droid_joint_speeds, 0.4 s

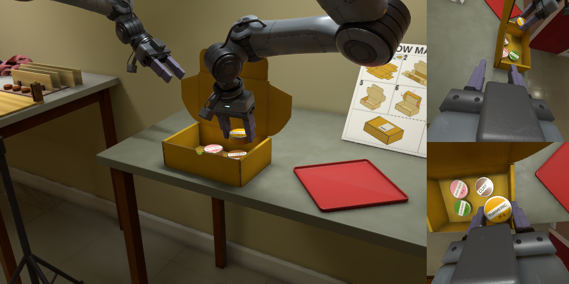R joints 30 35 -76 112 -61 -69 138, 328 -106 114, 34 0 -94, -1 -100 0, 54. L joints 50 45 -70 73 -62 32 16, 468 169 202, -14 -81 -57, -99 11 9, 48. Torso joints 608. Base. Camera -557 -537 532, 79 45 -41, 48 -88 -5

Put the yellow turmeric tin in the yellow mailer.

[0.28, -0.28, -0.74, -0.52, 0.95, 0.17, -0.34, 0.47, 0.00, 0.00, 0.00, 0.00, 0.00, 0.00, 0.00, 0.48, 0.001, 0.000, 0.000, 0.000]
